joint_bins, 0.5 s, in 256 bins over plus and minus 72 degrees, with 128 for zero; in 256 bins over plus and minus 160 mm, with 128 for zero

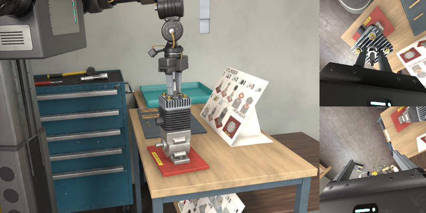R joints 128 25 -129 83 -74 36 141, 585 -293 497, 0 0 -100, 0 100 0, 110. L joints 96 4 -109 94 -71 4 145, 491 38 271, 0 0 -100, 58 81 0, 32. Torso joints 916. Base. Camera 567 -980 518, -12 95 -29, 99 12 -4

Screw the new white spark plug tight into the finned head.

128 128 128 128 128 128 128 255 128 128 128 128 128 128 126 39 128 128 128 128
